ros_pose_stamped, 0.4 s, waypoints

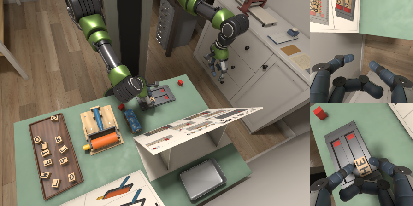R 344 -42 48, 7 46 -88, 94 -33 -10, 8, tips 0 -24 145, 12 23 146, -12 -22 98. L 390 282 146, 48 7 -88, -88 2 -48, 8, tips 0 24 146, 12 -23 147, -12 21 97. Base. Camera 726 -272 719, -44 30 -85, 40 91 12
right_pose: {position: {x: 0.3445, y: -0.0421, z: 0.0481}, orientation: {x: -0.800, y: -0.550, z: -0.166, w: 0.176}}
right_gripper: {position: 0.0076}
right_thumb: {thumb_x: 0.0000, thumb_y: -0.0239, thumb_z: 0.1454}
right_index: {index_x: 0.0115, index_y: 0.0231, index_z: 0.1464}
right_middle: {middle_x: -0.0115, middle_y: -0.0216, middle_z: 0.0976}
left_pose: {position: {x: 0.3901, y: 0.2822, z: 0.1462}, orientation: {x: -0.685, y: 0.685, z: -0.148, w: 0.200}}
left_gripper: {position: 0.0080}
left_thumb: {thumb_x: 0.0000, thumb_y: 0.0243, thumb_z: 0.1458}
left_index: {index_x: 0.0115, index_y: -0.0231, index_z: 0.1469}
left_middle: {middle_x: -0.0115, middle_y: 0.0215, middle_z: 0.0973}
base: {forward: 0.0000, left: 0.0000, turn_left: 0.000}

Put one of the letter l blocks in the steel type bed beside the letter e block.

right_pose: {position: {x: 0.3568, y: -0.1953, z: 0.1043}, orientation: {x: -0.784, y: -0.536, z: -0.313, w: 0.006}}
right_thumb: {thumb_x: 0.0000, thumb_y: -0.0238, thumb_z: 0.1454}
right_index: {index_x: 0.0115, index_y: 0.0233, index_z: 0.1463}
right_middle: {middle_x: -0.0115, middle_y: -0.0215, middle_z: 0.0979}
left_pose: {position: {x: 0.3892, y: 0.2818, z: 0.1467}, orientation: {x: -0.685, y: 0.685, z: -0.147, w: 0.200}}
left_gripper: {position: 0.0074}
left_thumb: {thumb_x: 0.0000, thumb_y: 0.0248, thumb_z: 0.1457}
left_index: {index_x: 0.0115, index_y: -0.0232, index_z: 0.1466}
left_middle: {middle_x: -0.0115, middle_y: 0.0213, middle_z: 0.0973}
